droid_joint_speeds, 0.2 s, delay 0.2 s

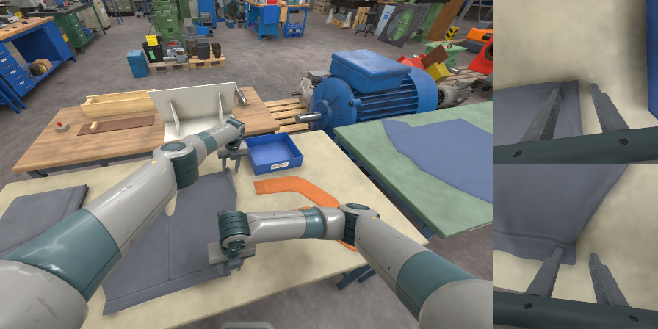R joints 49 13 -87 119 52 -97 87, 350 56 23, -3 10 -99, 26 -96 -10, 46. L joints 73 -4 -90 23 74 -75 46, 793 81 23, 5 12 -99, 27 -96 -11, 50. Torso joints 789. Base. Head 0 45. Camera 138 -1 717, 71 0 -71, 0 -100 0

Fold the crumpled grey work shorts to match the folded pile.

[0.00, 0.00, 0.00, -0.01, 0.01, 0.00, -0.01, 0.64, 0.00, -0.05, 0.01, -0.13, 0.01, 0.02, -0.07, 0.61, -0.001, 0.000, 0.000, 0.00, 0.00, 0.00]
